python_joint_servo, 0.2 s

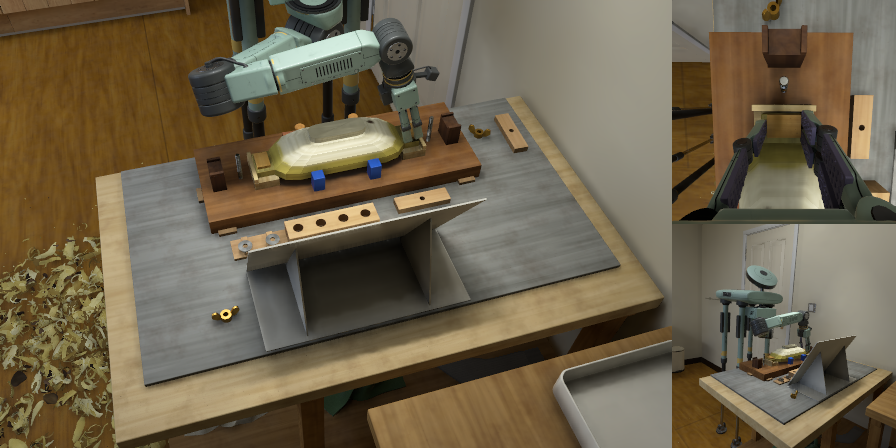R joints 53 100 -64 138 -63 85 -1, 499 148 111, 0 24 -97, 100 0 0, 43. Torso joints 579. Base. Camera 1520 -328 1120, -60 18 -78, 28 96 1
arm.servo_j([0.932, 1.754, -1.116, 2.404, -1.103, 1.486, -0.020])
arm.gripper.move(0.043)
torso.move(0.579)
base.move(0.000, 0.000, 0.000)

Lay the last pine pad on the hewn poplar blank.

arm.servo_j([0.933, 1.753, -1.119, 2.405, -1.105, 1.485, -0.020])
arm.gripper.move(0.058)
